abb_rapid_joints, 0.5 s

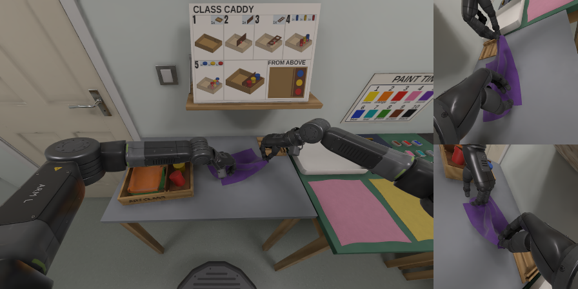R joints 73 55 -78 95 89 -49 -16, 521 -214 122, 1 3 -100, 64 77 3, 0, tips 15 39 126, 25 48 125, 6 49 127, -10 43 56, -22 42 51. L joints 81 23 -100 93 64 -41 25, 474 -42 60, -3 -1 -100, -57 82 0, 21, tips 15 -29 124, 24 -65 125, 7 -65 125, -10 -40 66, -22 -39 60. Torso joints 297. Base. Head 0 42. Camera 95 -2 612, 72 0 -70, 0 -100 0
T_ROB_R: MoveAbsJ [73.2,55.3,-78.2,94.8,89.2,-49.3,-15.6], vmax, fine, tool0;
T_ROB_R: g_MoveTo 0.0;
T_ROB_R: Set_thumb [15.2,39.0,125.6];
T_ROB_R: Set_index [24.9,48.5,125.1];
T_ROB_R: Set_middle [6.2,49.5,126.7];
T_ROB_R: Set_ring [-10.0,42.9,56.0];
T_ROB_R: Set_little [-21.9,41.7,51.0];
T_ROB_L: MoveAbsJ [80.6,22.6,-99.9,92.9,64.4,-41.3,25.5], vmax, fine, tool0;
T_ROB_L: g_MoveTo 20.7;
T_ROB_L: Set_thumb [15.2,-28.9,124.4];
T_ROB_L: Set_index [23.7,-64.6,124.9];
T_ROB_L: Set_middle [6.6,-64.6,125.1];
T_ROB_L: Set_ring [-9.7,-40.0,66.1];
T_ROB_L: Set_little [-21.5,-38.9,59.6];
Set_torso [297.1];
Set_base [0.0,0.0,0.0];
Set_head [-0.1,42.0];

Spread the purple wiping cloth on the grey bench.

T_ROB_R: Set_thumb [16.4,56.0,119.3];
T_ROB_R: Set_index [22.3,42.0,122.6];
T_ROB_R: Set_middle [5.2,40.5,121.9];
T_ROB_R: Set_ring [-10.1,43.1,55.9];
T_ROB_R: Set_little [-21.5,41.7,50.9];
T_ROB_L: MoveAbsJ [77.3,20.6,-101.0,89.9,60.5,-38.9,24.6], vmax, fine, tool0;
T_ROB_L: g_MoveTo 20.8;
T_ROB_L: Set_thumb [15.4,-29.2,124.5];
T_ROB_L: Set_middle [6.6,-64.9,125.7];
T_ROB_L: Set_ring [-9.7,-40.1,66.2];
T_ROB_L: Set_little [-20.7,-39.0,59.3];
